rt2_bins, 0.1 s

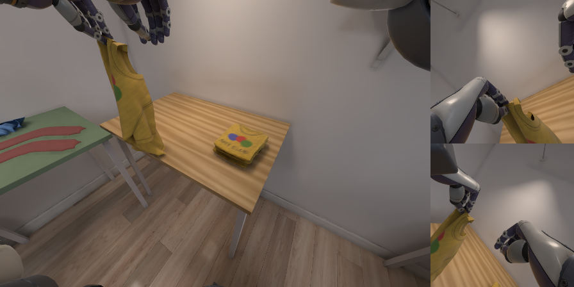R 486 218 427, 55 12 -82, 81 13 57, 0, tips 14 55 119, 25 50 124, 3 49 125, -13 51 122, -28 53 110. L 550 375 427, 55 -13 -82, -80 19 -57, 0, tips 15 -37 124, 21 -52 126, 6 -52 126, -13 -48 122, -28 -49 109. Base. Head 9 40. Camera 134 14 454, 76 12 -64, 16 -99 0

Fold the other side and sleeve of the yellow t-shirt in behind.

0 128 128 128 128 128 128 255 128 128 128 128 128 128 128 128 128 128 128 128 128 128 128 128 128 128 128 128 128 255 128 128 128 128 128 128 128 128 128 128 128 128 128 128 128 128 128 128 128 128
